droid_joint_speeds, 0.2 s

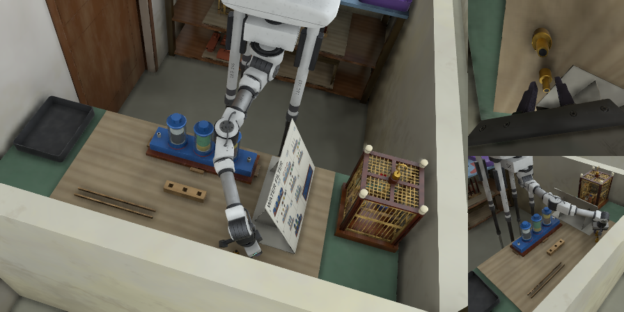R joints 14 84 -94 43 -71 86 78, 873 159 52, -22 27 -94, -77 -64 -1, 36. Torso joints 673. Base. Camera 1520 170 1446, -59 -12 -80, -28 96 7

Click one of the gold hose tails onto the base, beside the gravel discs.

[-0.01, 0.00, 0.00, -0.01, 0.00, 0.00, 0.00, 1.00, 0.000, 0.000, 0.000, 0.00]
